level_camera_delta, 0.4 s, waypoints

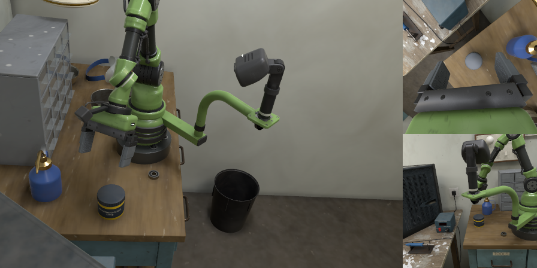R -139 571 674, -14 89 -43, -93 3 36, 94. Camera 779, 9 58 81, 99 -15 0

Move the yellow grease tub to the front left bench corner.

R509636518486516502500
